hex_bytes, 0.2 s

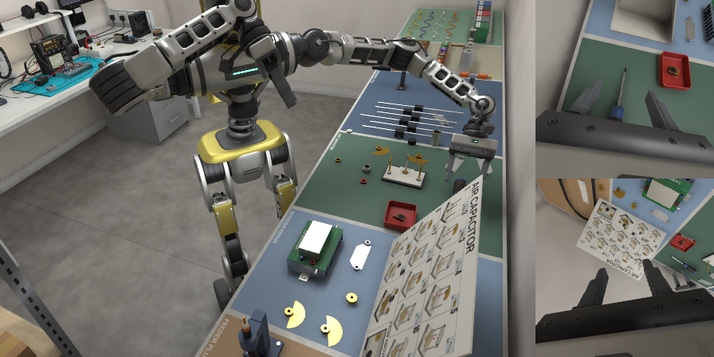R 20 347 725, 45 74 -50, 1 55 83, 56. L 491 672 825, -32 73 -61, -89 0 46, 70. Base. Camera 772, -4 60 80, 100 7 0

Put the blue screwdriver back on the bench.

8008008008008008007D589A7F275C800800800534800800800
